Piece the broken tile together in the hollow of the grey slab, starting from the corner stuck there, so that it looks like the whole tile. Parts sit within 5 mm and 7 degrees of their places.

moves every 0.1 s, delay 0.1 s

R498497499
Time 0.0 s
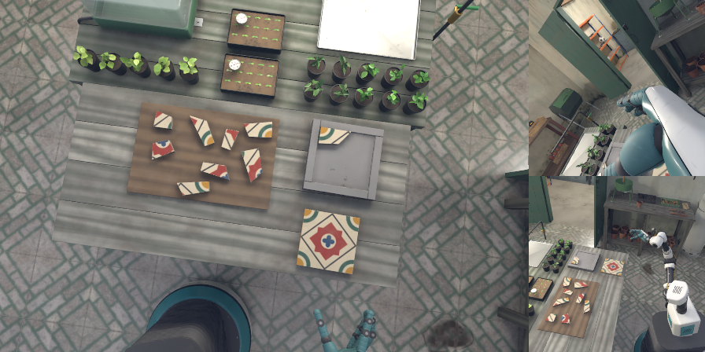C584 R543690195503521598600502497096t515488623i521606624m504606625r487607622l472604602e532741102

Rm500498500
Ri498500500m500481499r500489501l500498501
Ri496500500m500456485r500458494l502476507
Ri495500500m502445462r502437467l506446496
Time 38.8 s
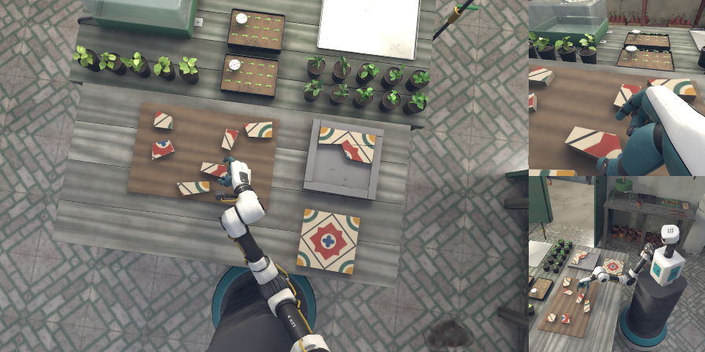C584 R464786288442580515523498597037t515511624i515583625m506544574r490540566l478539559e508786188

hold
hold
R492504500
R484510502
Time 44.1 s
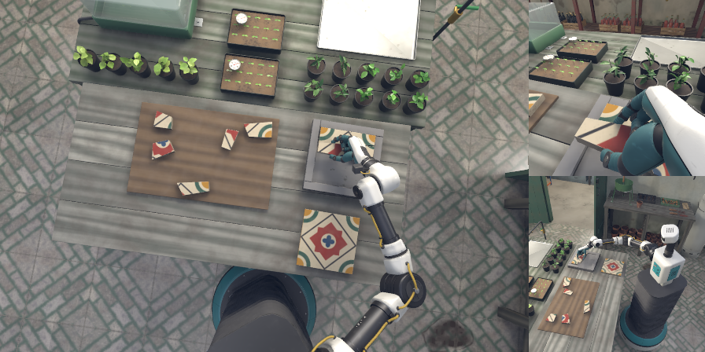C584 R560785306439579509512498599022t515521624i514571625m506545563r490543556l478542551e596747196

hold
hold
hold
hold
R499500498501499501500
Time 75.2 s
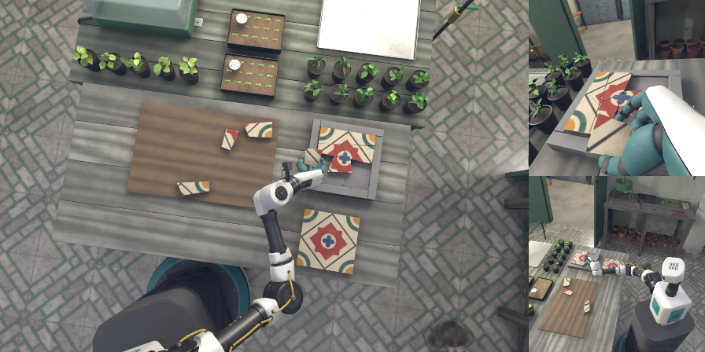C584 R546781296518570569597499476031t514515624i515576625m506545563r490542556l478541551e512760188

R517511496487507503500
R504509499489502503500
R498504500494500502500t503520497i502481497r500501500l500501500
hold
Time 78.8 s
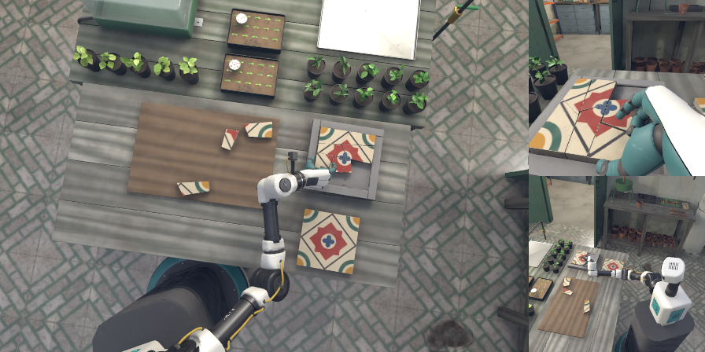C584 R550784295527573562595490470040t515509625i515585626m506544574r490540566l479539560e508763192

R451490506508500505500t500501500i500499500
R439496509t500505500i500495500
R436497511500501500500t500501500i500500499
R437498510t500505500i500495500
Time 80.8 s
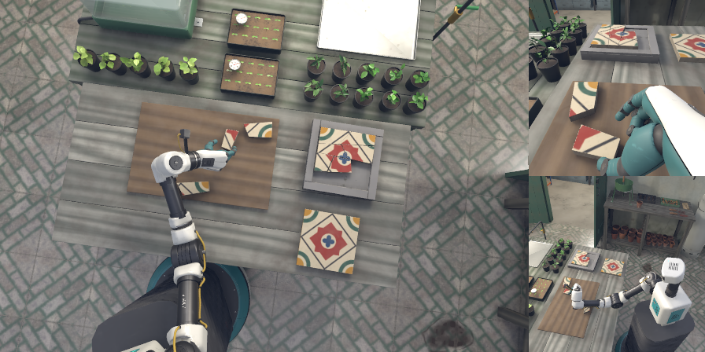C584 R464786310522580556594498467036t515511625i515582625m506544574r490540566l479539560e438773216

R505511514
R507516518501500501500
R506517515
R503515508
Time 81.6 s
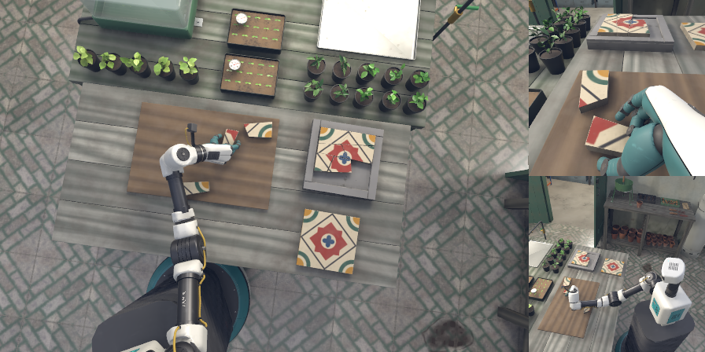C584 R467796317521580557594499467036t515511625i515582625m506544574r490540566l479539560e439769219

Rt500505500i500495500
hold
Rt500505500i500495500
Rt500504500i500495500
Rt500504500i500495500
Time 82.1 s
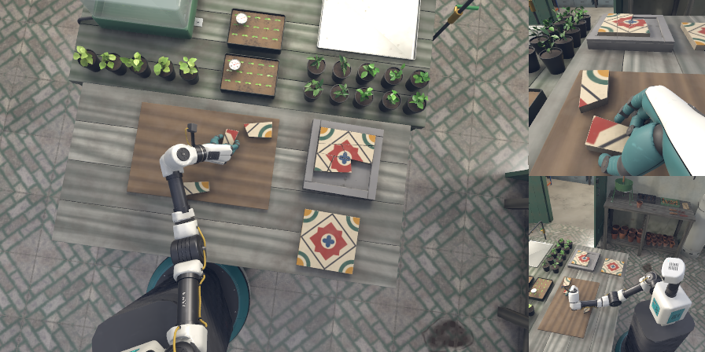C584 R467796317521580557594499467028t515517625i515576625m506544574r490540566l479539560e439769219

Rt500504500i500495500
Rt500504500i500494500
Rt500505500i500500499
Rt500503499i500496499
Rt501510498i502489498m500500498r500500498l500500498
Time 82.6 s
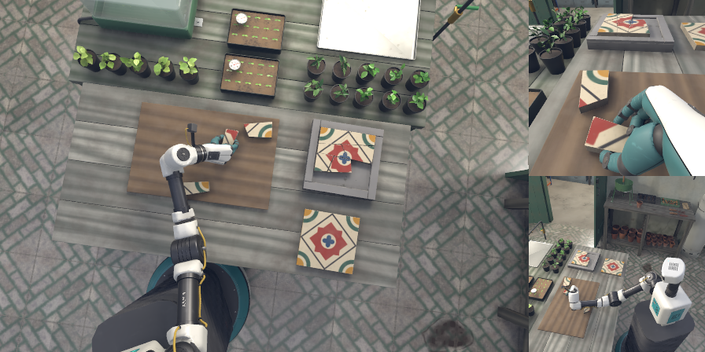C584 R467796317521580557594499467023t515521625i515574625m506544574r490540566l479539560e439769219

Rt501516496i502481496m500500497r500500497
Rt501518496i502480495m500500497l501500497
Rt501519495i502481495m500500497r500500497
Rm500500497r500500497l501501497
Rt502519496m500500497r500500497
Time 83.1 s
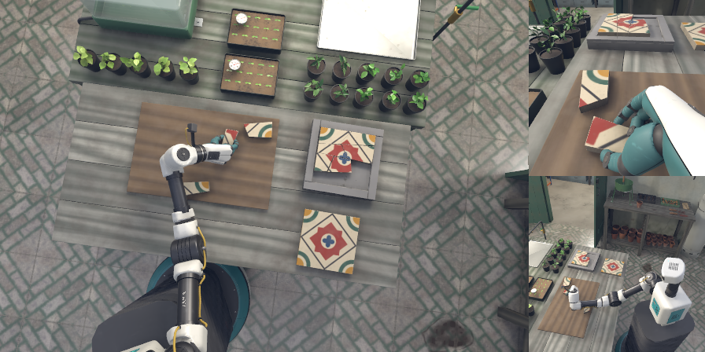C584 R467796317521580557594499467021t515521624i515571625m506544570r490540563l479539557e439769219

Rm500500497r500500497l500500498
Rm500500497r500500497l500500498
hold
R499492499m500500497r499501498l500501498
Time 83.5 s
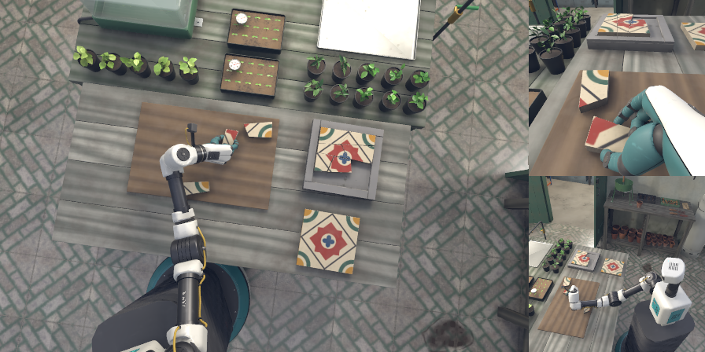C584 R467796317521580557594499467021t515521624i515571625m506544566r491540558l479540553e439769219

R499480499501500499500
R502466498505498499500
R507456495510495499500m500501499r500501499l500501499
R517461493506489502500
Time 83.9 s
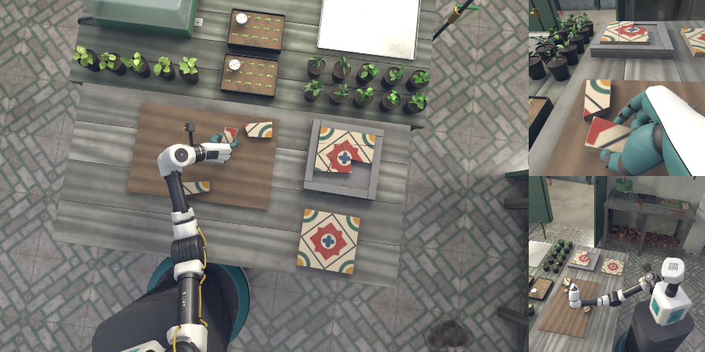C584 R468786317520576562595500470021t515521624i515571625m507544563r490541557l479541552e440771218

R529475493494481506500
R536488494485475509500r500502499
R538493493482471509500
R536494490484469509500
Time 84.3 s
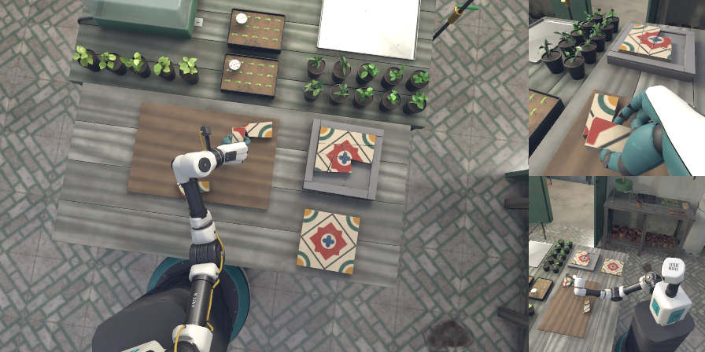C584 R480780314492585552600509500021t515521624i515571625m506545563r490543556l478542551e459772216

R534494487488468510500
R532495486492468511500
R531495485494468511500
R530497486498468510500
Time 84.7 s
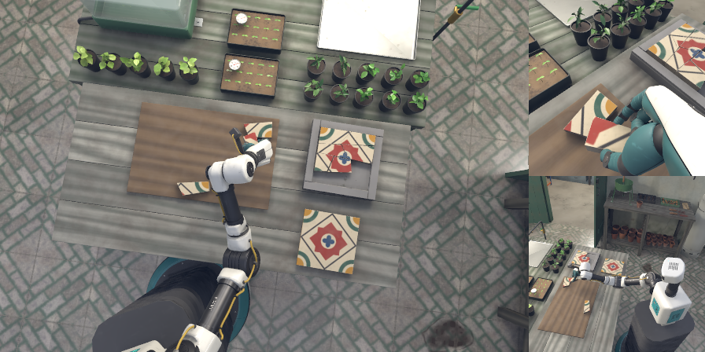C584 R493779309461587530588525541021t515521624i515571625m506545563r490543556l478542551e488766210

R528498487502469510500
R526500488506470509500
R525500489509472509500
R526501491511474509500
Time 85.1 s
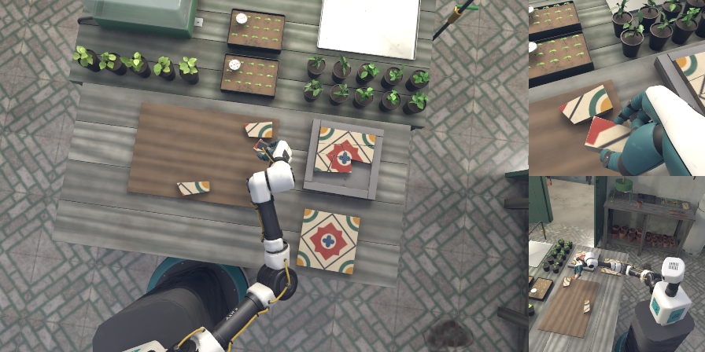C584 R502779303441580513558530575021t515521624i515571625m506545563r490543556l478542551e512751197

R527501492514475507500
R528501493517476505500
R528500494519478504500
R526499496519481504500
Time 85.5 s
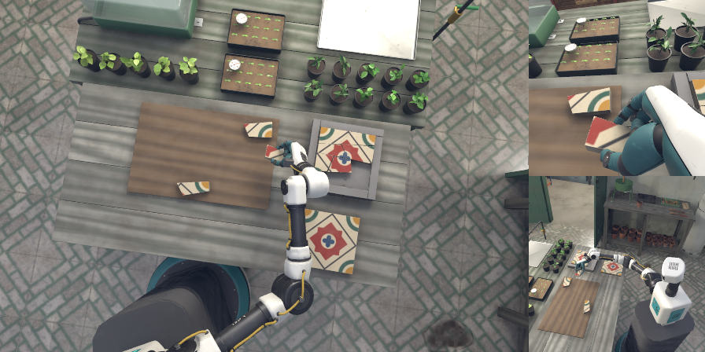C584 R513780301432573508527515595021t515521624i515571625m506545563r490543556l478542551e518742194

R519499496515485504500
R511500496511489503500
R503499497506494501500
hold
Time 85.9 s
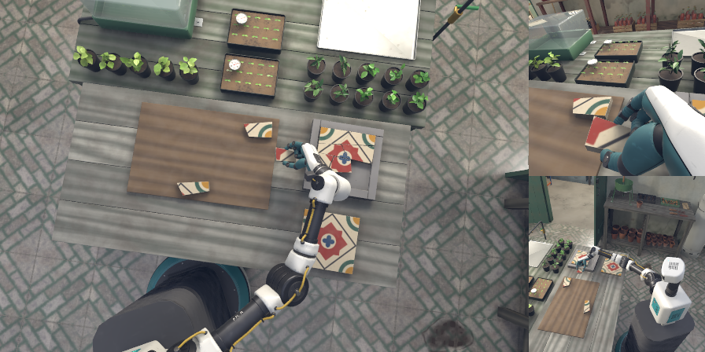C584 R519780300428569508511499599021t515521624i515571625m506545563r490543556l478542551e514742201

hold
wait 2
R499498497
hold
B498497500
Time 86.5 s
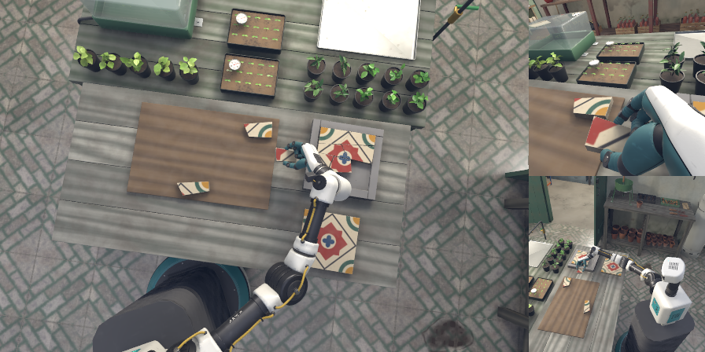C584 R519780300428569508511499599021t515521624i515571625m506545563r490543556l478542551e514743201

B496492500
B493486500
B491481500
B488477500
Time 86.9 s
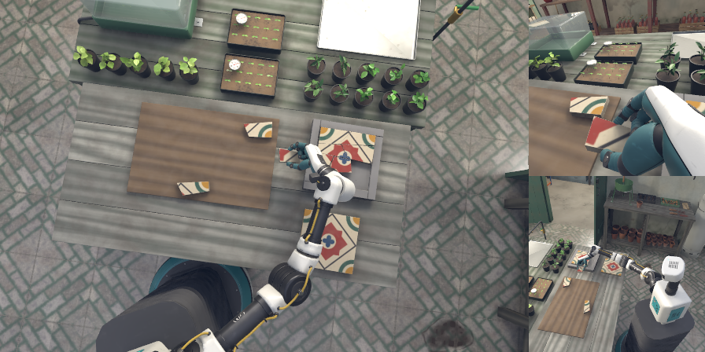C584 R523780299428569508511499599021t515521624i515571625m506545563r490543556l478542551e517742200

R499497498 B486473499
B484470499
Rt501518495 B483466500
B481464500
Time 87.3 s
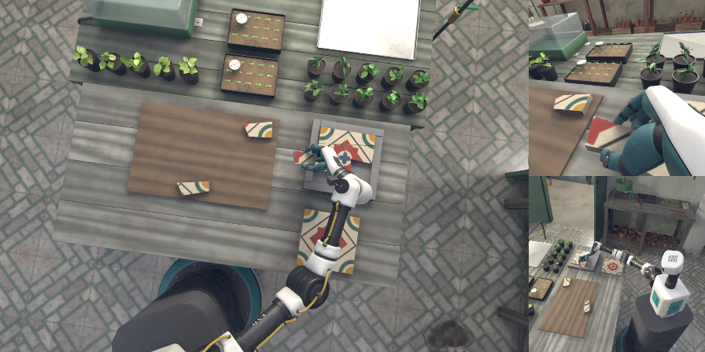C584 R539780297428569508511499599021t515521624i515571625m506545563r490543556l478542551e533742198

B480462499
B480461499
B480460500
B480461500
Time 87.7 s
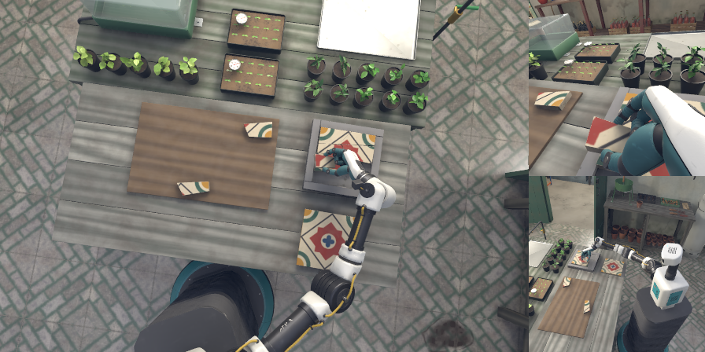C584 R557780294428569508511499599021t515521624i515571625m506545563r490543556l478542551e551742195

B480462500
B481464499
B483466499
B484470500
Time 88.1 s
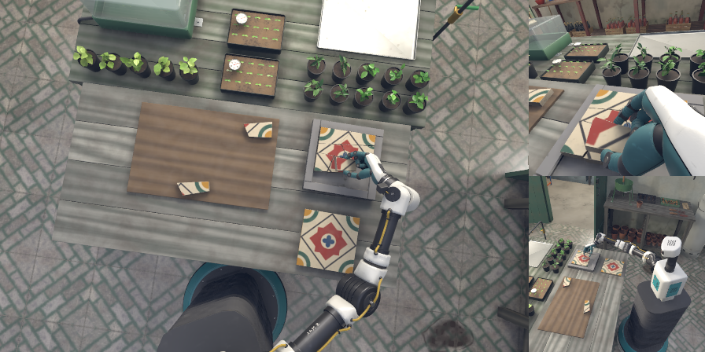C584 R574780291428569509511499599021t515521624i515571625m506545563r490543556l478542551e569742192

B486474500
B488477500
B491481500
B493486500
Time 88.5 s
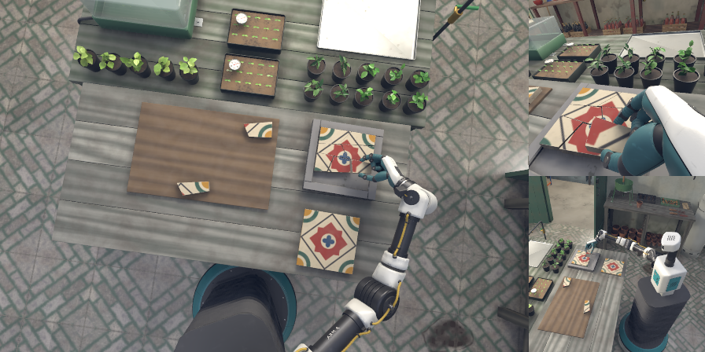C584 R585780289428569509511499599021t515521624i515571625m506545563r490543556l478542551e580742190

B496492500
hold
hold
hold
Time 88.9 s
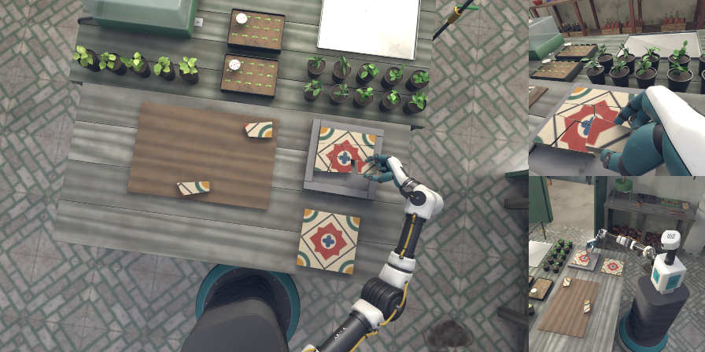C584 R587780289428569508511499599021t515521624i515571625m506545563r490543556l478542551e582742189

hold
hold
hold
hold
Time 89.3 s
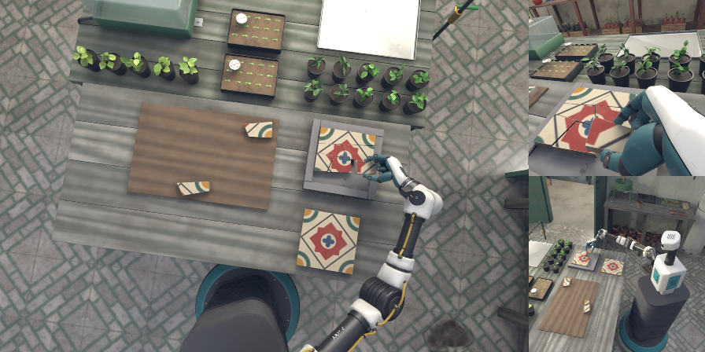C584 R587780289428569508511499599021t515521624i515571625m506545563r490543556l478542551e582743190

hold
R496502499500500495500
R495507501500501489500
R495510501499501487500
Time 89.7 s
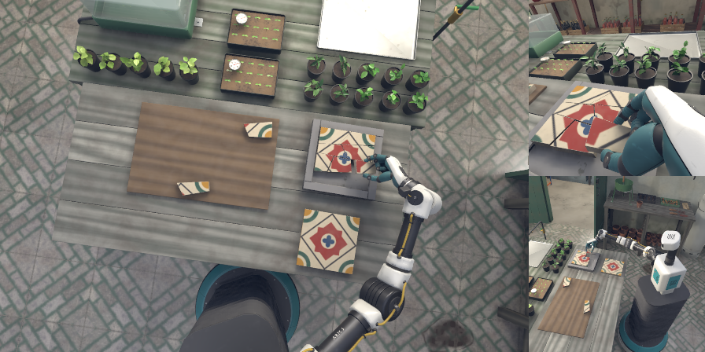C584 R587782290431572508511499599021t515521624i515571625m506545563r490543556l478542551e582743190

R497509499499501488500
R498505498500500493500
R499500498
hold
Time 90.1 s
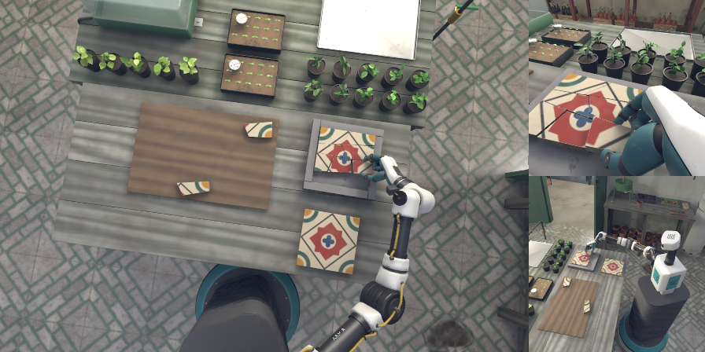C584 R587786290441581508512499599021t515521624i515571625m506545563r490543556l478542551e583745187

hold
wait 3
R498497497
hold
R499497497
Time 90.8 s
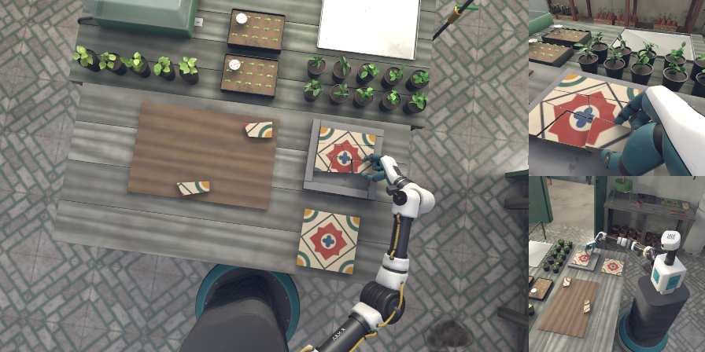C584 R586786290441580508512499599021t515521624i515571625m506545563r490543556l478542551e583745187

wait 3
R499499498
R499501498500501499500
R499503498
R500503499
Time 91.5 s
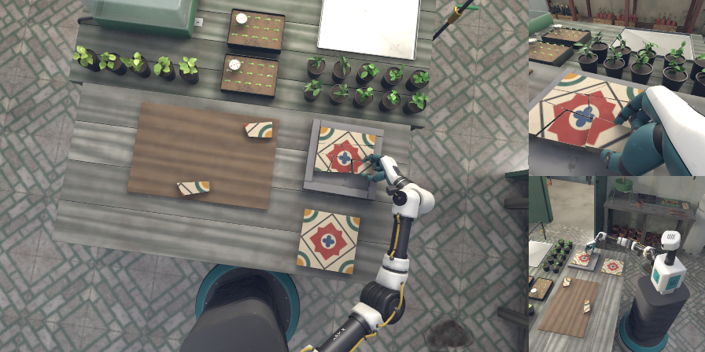C584 R587787290442581508512499599021t515521624i515571625m506545563r490543556l478542551e583745186

R499502500
R497501501501500499500
R497501499508500499500
R498502495514500499500
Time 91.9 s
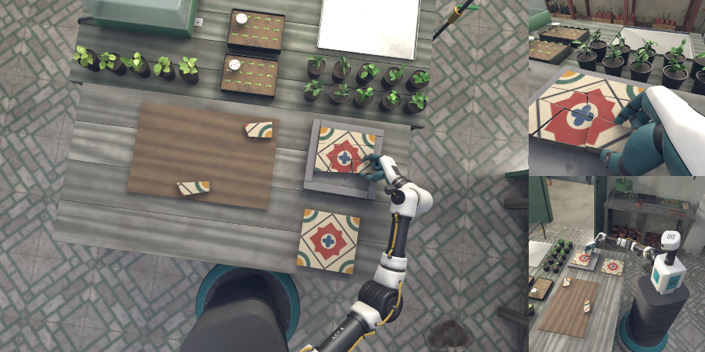C584 R586788291442581509512497599021t515521624i515571625m506545563r490543556l478542551e583746186

R500501493516500500500
R499501494513500500500t501514497i502486497
R499500497508500500500t501505499i501495499
Rt500499500i500501500
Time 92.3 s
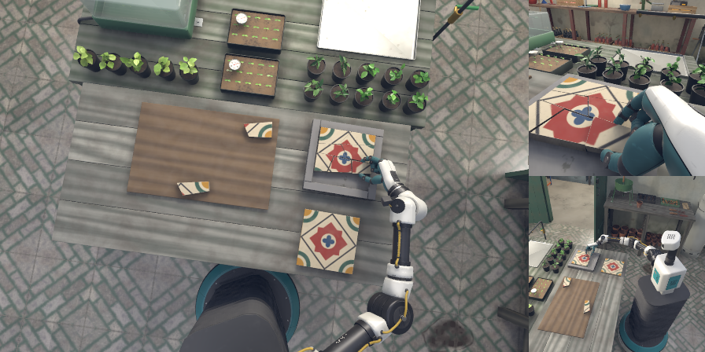C584 R586790290443578524512479597022t515521624i515571625m506545563r490543556l478542551e588743180

Rt500497500i500503500
Rt500495500i500505500
Rt500495500i500506500m500499505r500498504l500500503
Rt500497500i500504500m500498507r500499503l500499503
